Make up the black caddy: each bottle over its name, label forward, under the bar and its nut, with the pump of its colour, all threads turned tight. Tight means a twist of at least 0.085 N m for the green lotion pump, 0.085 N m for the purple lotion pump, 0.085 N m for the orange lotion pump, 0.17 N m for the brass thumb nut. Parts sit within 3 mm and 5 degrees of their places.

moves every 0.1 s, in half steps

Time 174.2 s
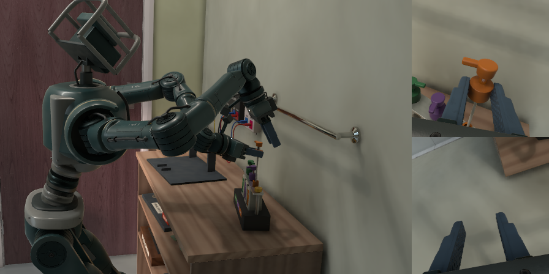C514 R552588580547588501488505599040e486569524 L550611645585527545547499412028e475566683

L500564500
L500562500
L500554500
L499544499
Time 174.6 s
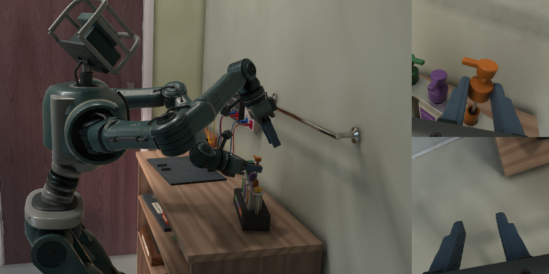C514 R552588580547588501488505599040e486569524 L550625645585527545547499412028e477575681

L499530499
L500516500
hold
hold
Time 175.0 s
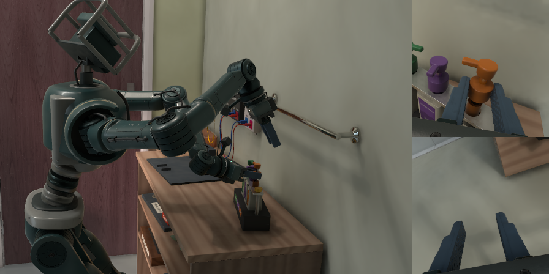C514 R552588580547588501488505599040e486569524 L550629645585527545547499412028e477578680

hold
L499504501
L499512501
L499518501
L500514500
